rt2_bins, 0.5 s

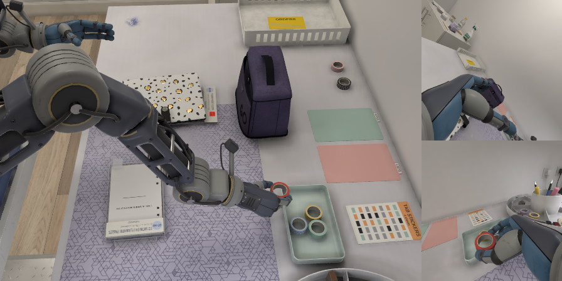R 851 84 86, 59 55 -59, 68 -73 0, 24, tips 13 12 104, 13 60 105, 5 37 55, -8 34 49. L 449 394 290, 82 -57 11, -58 -79 20, 81, tips 13 10 103, 18 -89 104, 3 -89 105, -11 -90 102. Camera 682 -441 862, 3 66 -75, 100 -4 0

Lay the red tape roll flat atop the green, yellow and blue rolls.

0 173 96 114 128 128 113 227 128 128 128 128 128 128 128 129 127 128 129 127 128 128 128 128 128 128 0 128 128 128 128 128 128 128 128 128 128 128 128
